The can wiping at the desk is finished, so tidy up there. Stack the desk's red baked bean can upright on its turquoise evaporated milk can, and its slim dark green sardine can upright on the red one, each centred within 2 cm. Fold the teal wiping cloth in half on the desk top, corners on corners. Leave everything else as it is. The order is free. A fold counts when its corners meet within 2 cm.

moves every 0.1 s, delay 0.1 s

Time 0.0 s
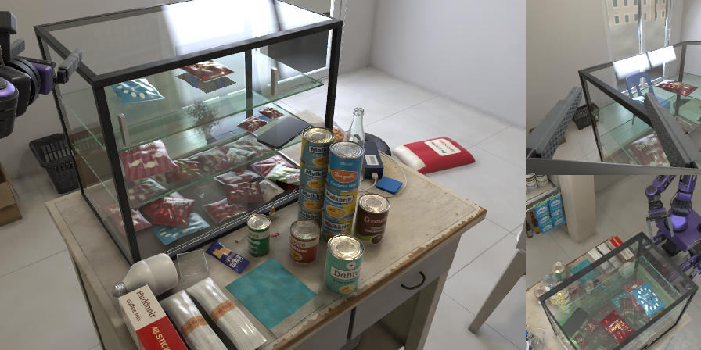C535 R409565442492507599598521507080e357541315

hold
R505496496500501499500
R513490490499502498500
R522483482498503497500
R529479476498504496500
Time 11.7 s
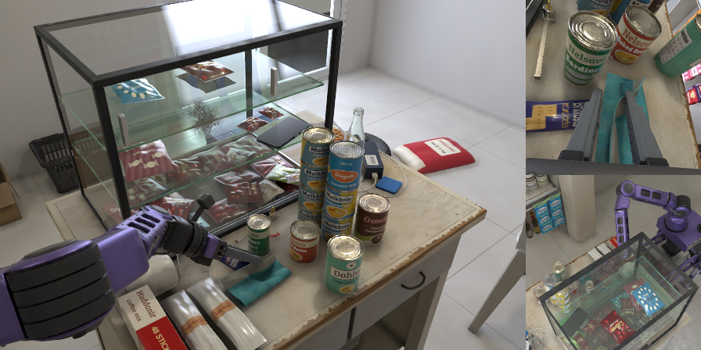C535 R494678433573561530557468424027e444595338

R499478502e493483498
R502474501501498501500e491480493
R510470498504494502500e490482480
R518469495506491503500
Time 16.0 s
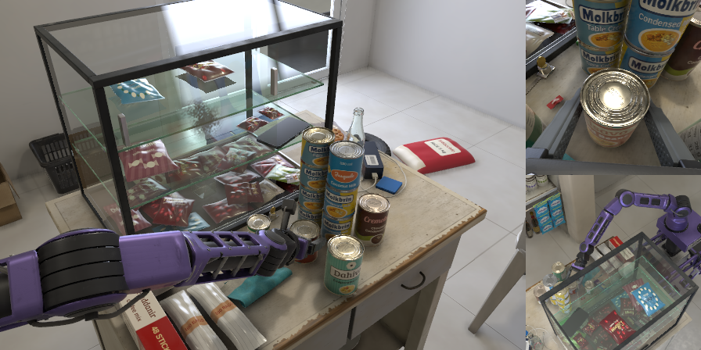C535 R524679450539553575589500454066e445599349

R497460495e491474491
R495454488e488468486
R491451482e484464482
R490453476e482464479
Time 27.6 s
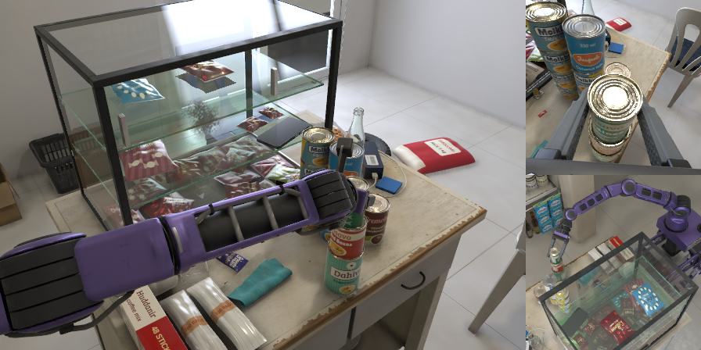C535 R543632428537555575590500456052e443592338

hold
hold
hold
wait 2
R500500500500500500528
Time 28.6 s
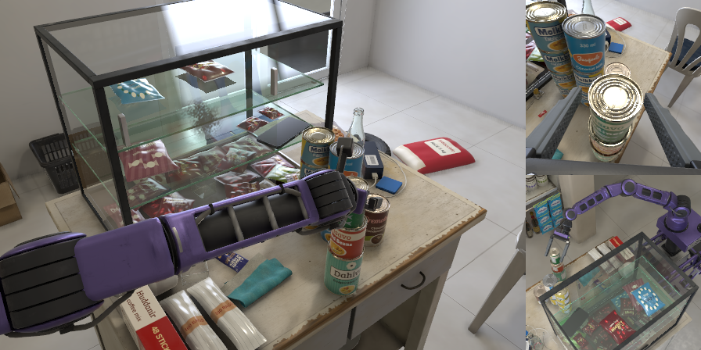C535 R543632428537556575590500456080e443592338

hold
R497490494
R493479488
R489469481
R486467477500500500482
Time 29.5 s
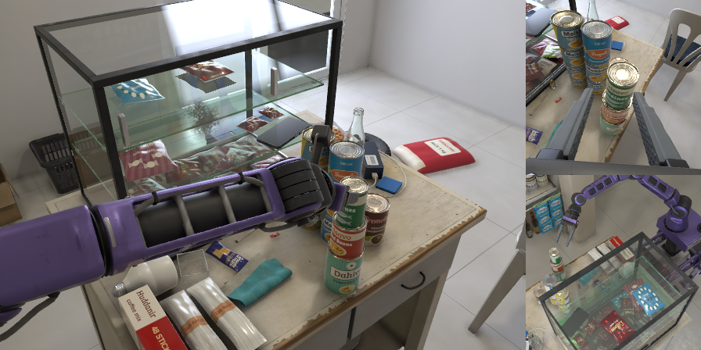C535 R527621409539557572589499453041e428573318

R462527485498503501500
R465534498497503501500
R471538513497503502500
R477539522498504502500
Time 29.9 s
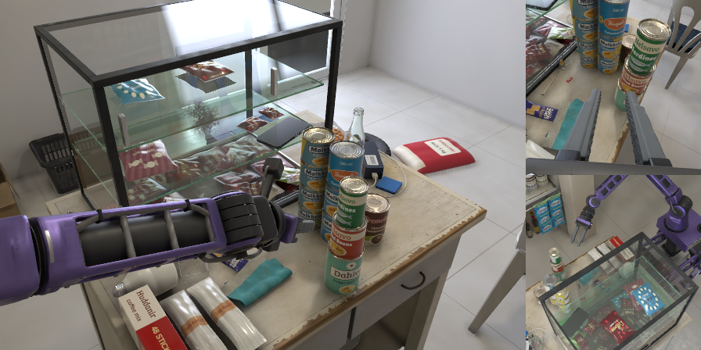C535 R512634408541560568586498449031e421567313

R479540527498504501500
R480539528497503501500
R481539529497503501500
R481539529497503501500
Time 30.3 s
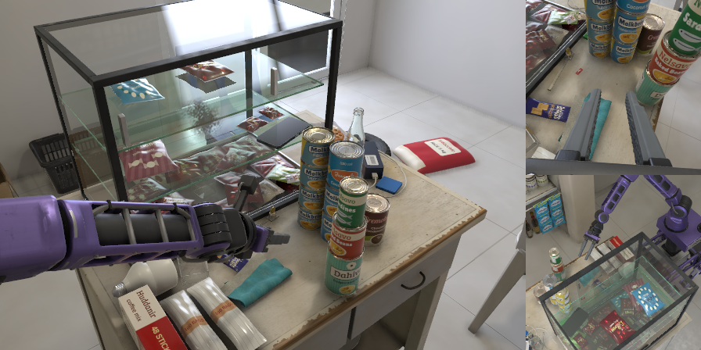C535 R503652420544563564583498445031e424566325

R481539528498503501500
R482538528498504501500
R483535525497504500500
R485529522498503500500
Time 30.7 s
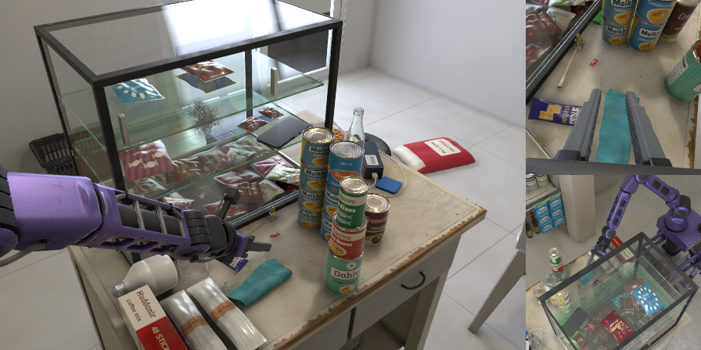C535 R495668432546566560580497441031e428568341

R489522516499502501500
R493516511499501501500e504506514
R496507506e502503507
R499502501e500501502
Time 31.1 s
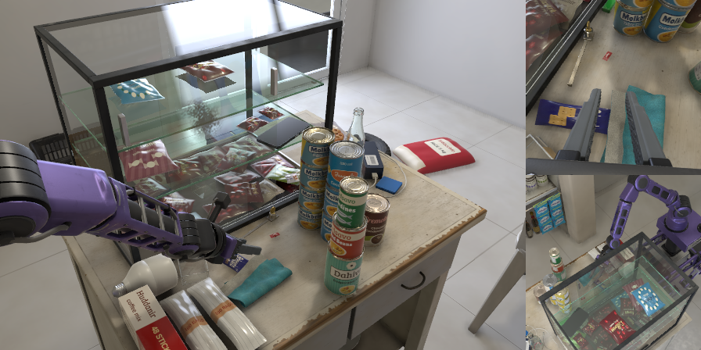C535 R492676437547567558579497439031e429570348

hold
hold
R504506505499500500500e506507503
R508514509e512515506
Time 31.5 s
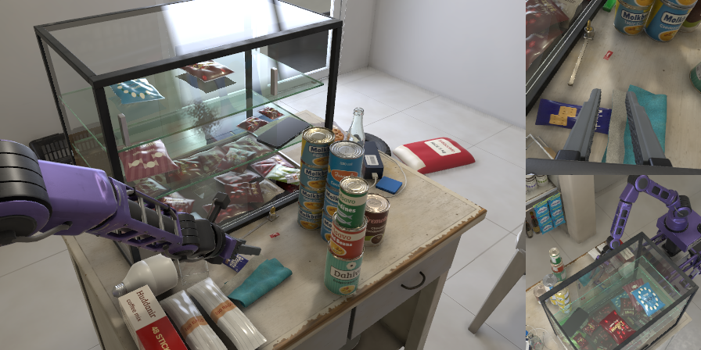C535 R492676438547567557579496439031e430571348

R507517509e513518504
R505515506e512517501
R503514503e510515499
R501512501e508512497
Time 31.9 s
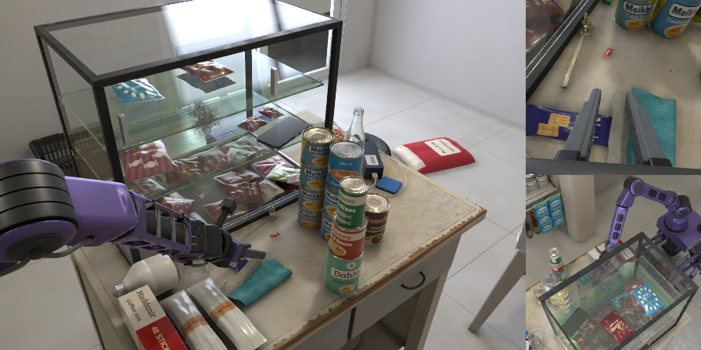C535 R495684441547567557579496439031e435579350

R500507500
hold
R500500500
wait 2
R500501500
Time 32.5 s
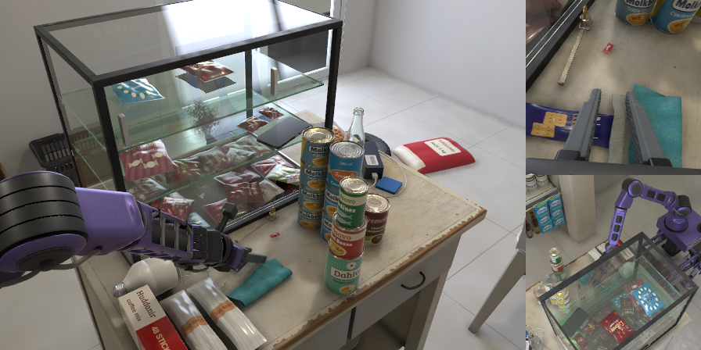C535 R495685441547567557579496439031e436580349

R500502500
R500503500
R500503500
R500503500
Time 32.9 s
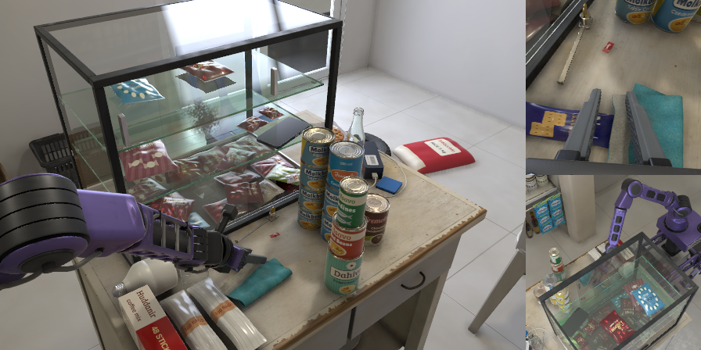C535 R495686441547567557579496439031e437581349

R500503500
R500503500500500500500
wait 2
R501503500500500501492
R502503499
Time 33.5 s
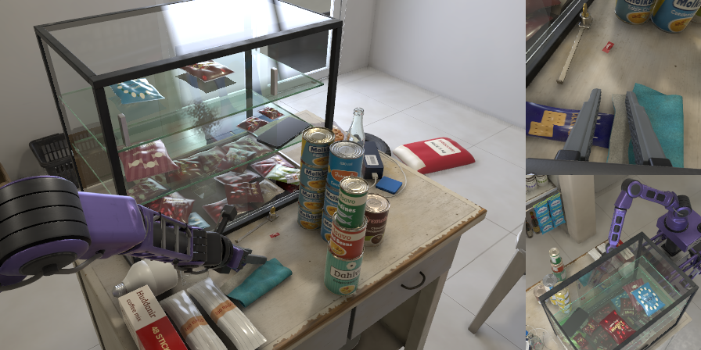C535 R495686441548567557579496439031e437582349

R503503498500500501486
R502503497
R502503497500500501492
R503503497500501500492
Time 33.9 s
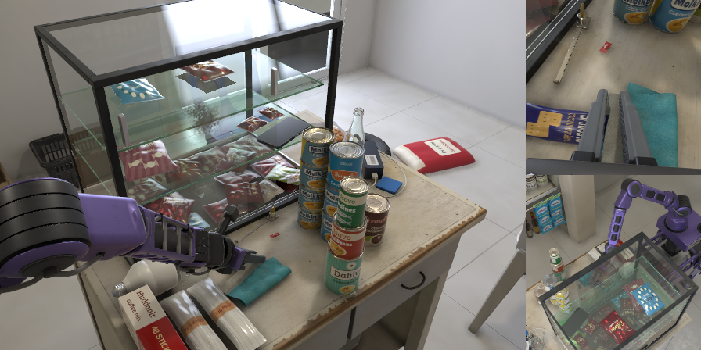C535 R497686440548567557579496439004e438582347

R502504498500500501495
R503504497
R503503497
hold
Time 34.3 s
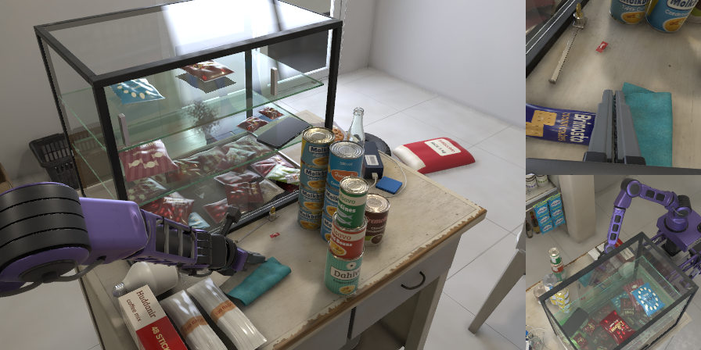C535 R497686439547567558580496440002e438583346

hold
hold
R505496498500506501500
R510491496501512502500e494491510
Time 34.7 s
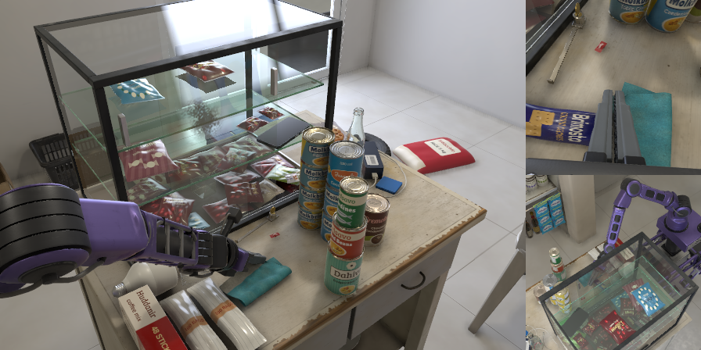C535 R498686439549567556577497437002e437581348

R514490495502516502500e494492511
R517492493501517501500e495495512
R515495495500515501500e498499510
R513498494500512500500e501502505
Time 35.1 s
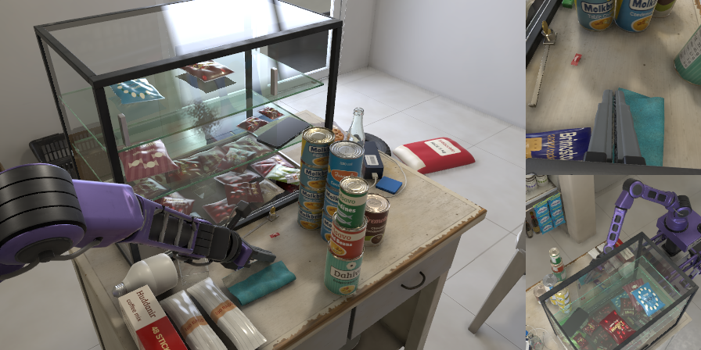C535 R505682436559567545561500421002e435579352

R507500497e502502502
R502500499500502500500e501501501
hold
hold
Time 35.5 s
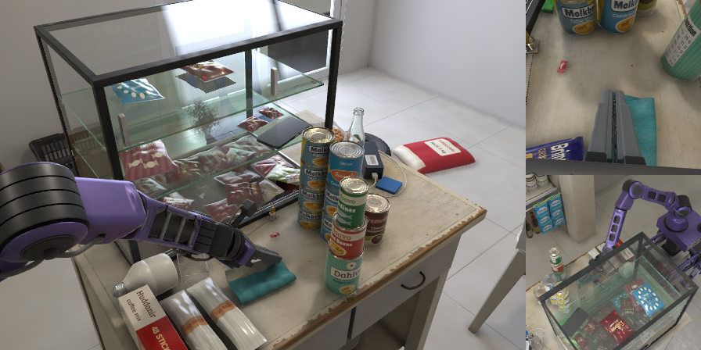C535 R507682436561567541556500417002e436580352

hold
hold
R502491498500502500500e498496497
R505483496500505500500e496493495
R509484493500507500500e497496495
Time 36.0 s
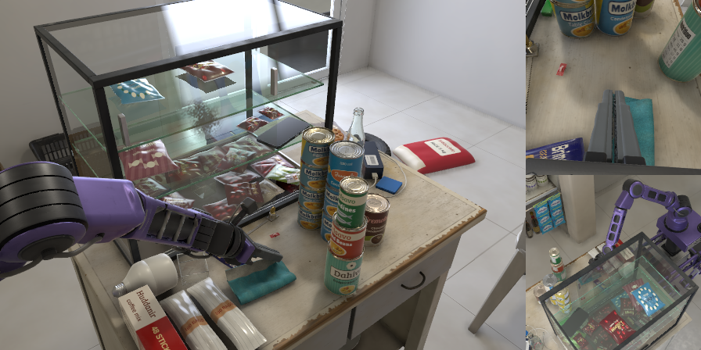C535 R508678435563567539553500415002e435578351

R511489492500508500500e500500495
R507495494500506500500
R502498498
R500500500
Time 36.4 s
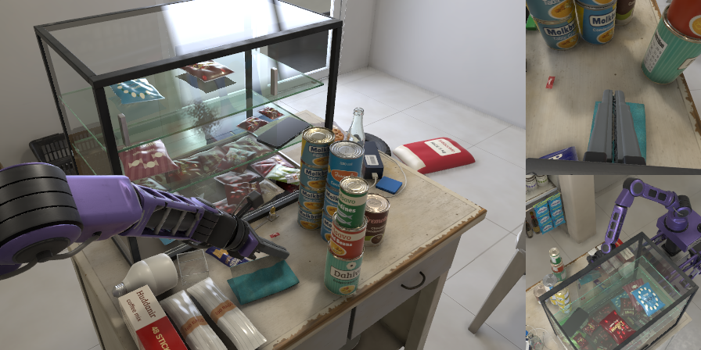C535 R511675432566567534546500411002e435578350

hold
hold
hold
hold
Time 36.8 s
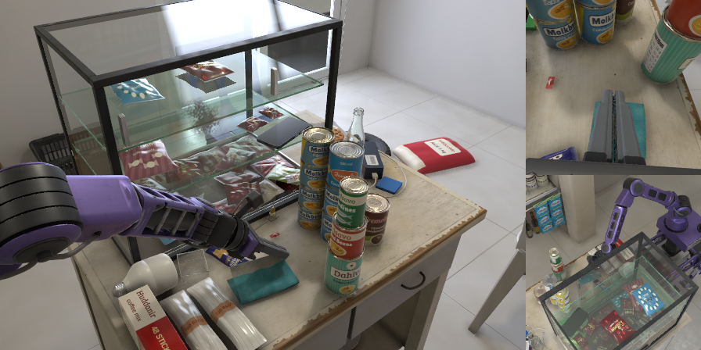C535 R510675432566567534547500411002e435578350

hold
hold
R499506502e506509495
R499512504501499499500e512518490
R499516504e514523489
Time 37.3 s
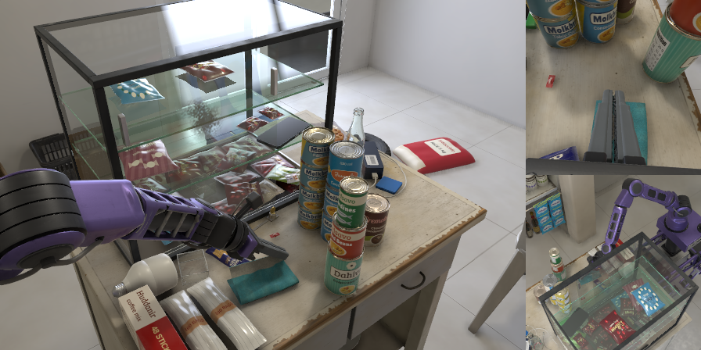C535 R510679433566567535547500412002e437582348

R498516504e513523490
R499515504e511521493
R499511503e508516495
R499506502500499500500e504509497
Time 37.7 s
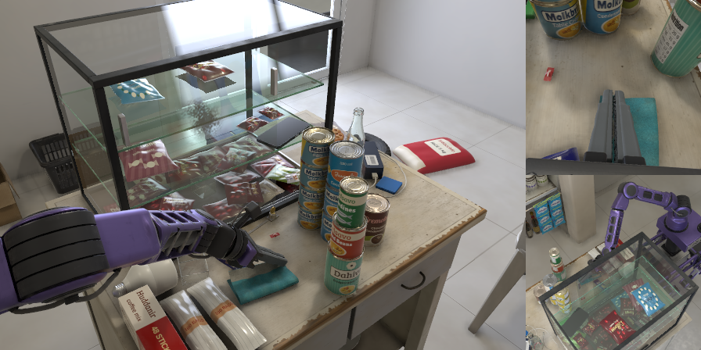C535 R509685435566566536547500412002e442591345

R500502500500499500514e501503498
R499501501e501503498
R499500502500500500522e502505497
R498499503e503506497
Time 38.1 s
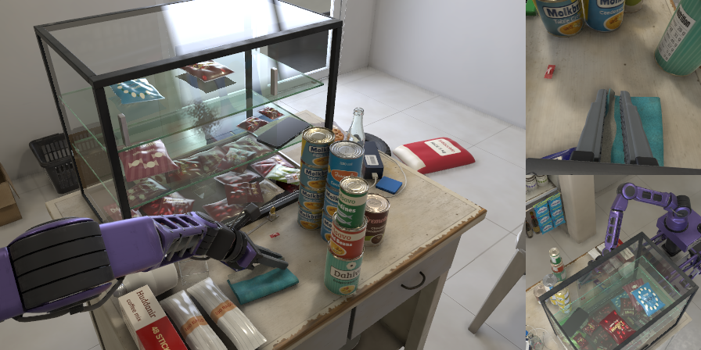C535 R509685435566566536548500412034e443593344

R498497504e502504498
R498498504e501503500
Re501502500
hold
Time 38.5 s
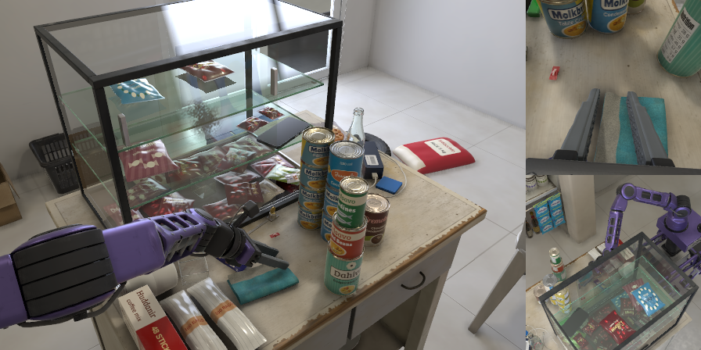C535 R509684437566566536548500412034e444594343

hold
R499494501500500501503
R498486502
R496478501500500500500e496492492
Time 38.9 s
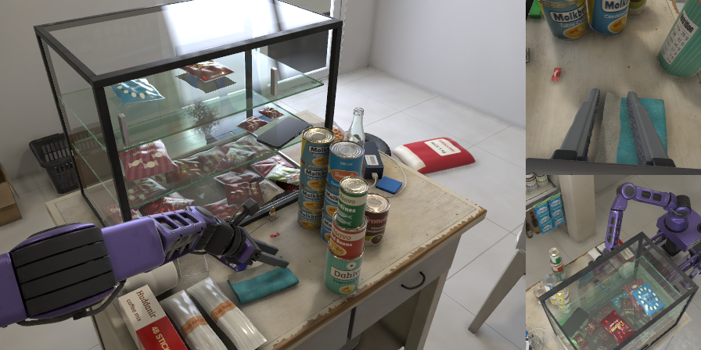C535 R508681437565567536548500412037e443592343

R493473497500499499520e495490485
R483469489501497497500
R471469485502494496522
R468473483503493496500
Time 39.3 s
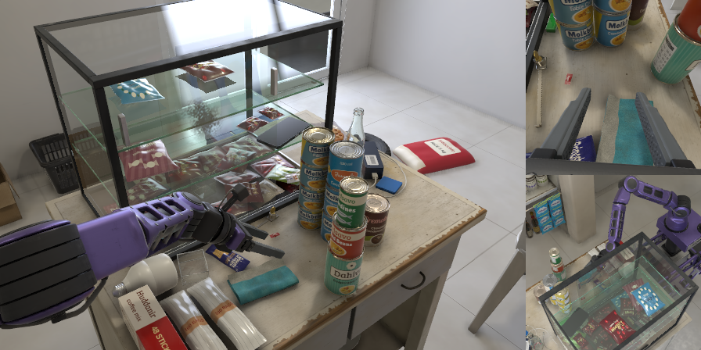C535 R501668433566564540552500415071e439584333

R470479485503493496509
R477485489502495497500
R485490493501496498500
R493495496
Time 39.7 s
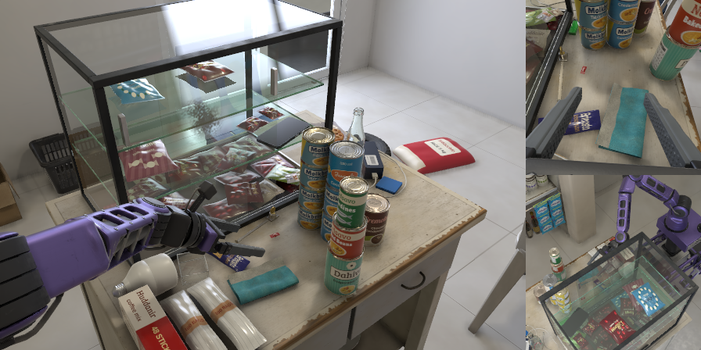C535 R490661428565559547559500419080e434579323

R498499498
hold
hold
hold
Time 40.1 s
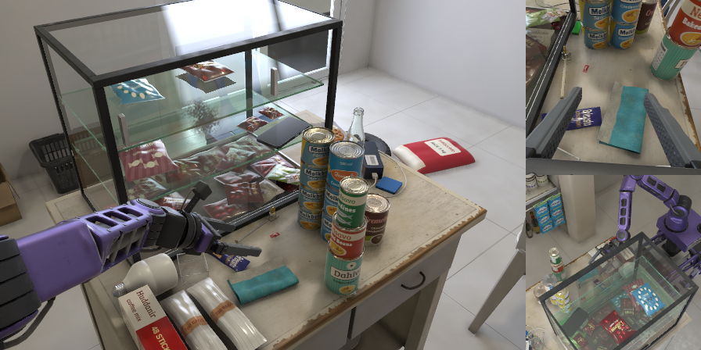C535 R490661427565559548559500420080e434579322

hold
hold
hold
hold
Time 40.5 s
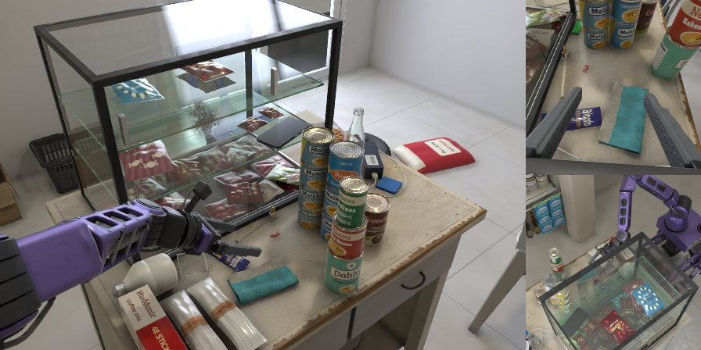C535 R490661427565559548559500420080e434579322

hold
hold
hold
hold
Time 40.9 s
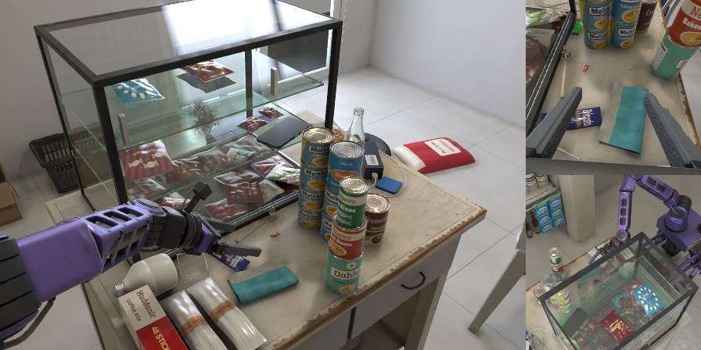C535 R490661427565559548559500420080e434579322

done
